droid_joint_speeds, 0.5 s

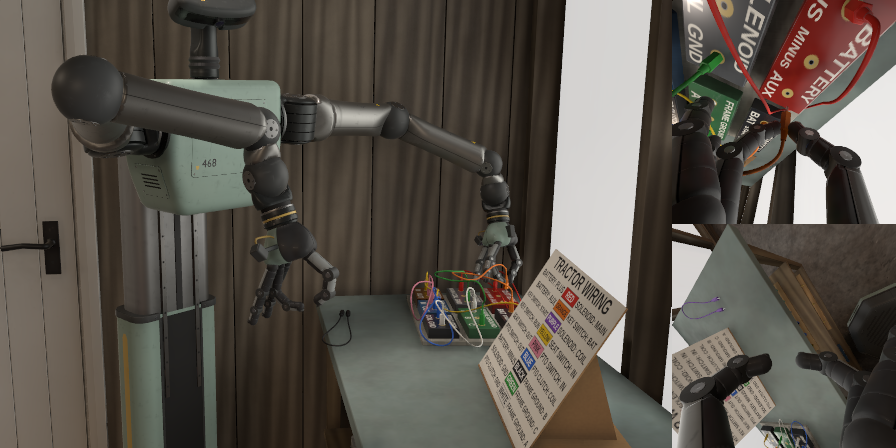R joints 106 39 -108 127 -70 -16 -22, 501 -130 236, 37 9 -93, -88 -28 -38, 22, tips 0 -21 129, 23 103 129, 0 19 130, -23 102 129. L joints 82 91 -110 65 -51 30 -40, 389 708 106, 32 -21 -93, 37 92 -8, 4, tips 0 12 144, 23 -79 145, 0 -9 146, -23 -79 144. Torso joints 857. Base. Camera 1336 -970 606, -67 72 -19, 73 68 1

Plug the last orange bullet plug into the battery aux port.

[0.00, 0.00, 0.00, 0.00, 0.00, 0.00, 0.00, 0.82, 0.000, 0.000, 0.000, 0.000, 0.000, 0.000, 0.000, 0.000, 0.000, 0.000, 0.000, 0.000, -0.06, -0.03, -0.04, 0.02, 0.10, -0.04, 0.08, 1.00, 0.000, 0.000, 0.000, 0.000, 0.000, 0.000, 0.000, 0.000, 0.000, 0.000, 0.000, 0.000, 0.000, 0.000, 0.000, 0.000]
